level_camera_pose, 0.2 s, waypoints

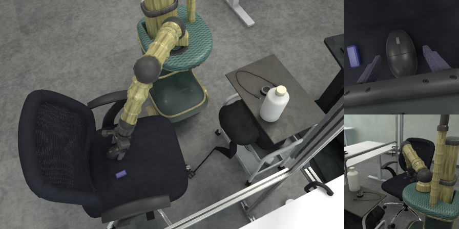R -369 1272 508, -42 88 -22, -41 4 91, 88. Camera 1813, -6 88 48, 100 7 0
R408818377458588478459504591088

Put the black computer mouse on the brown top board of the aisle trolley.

R408819377459588477459505591048
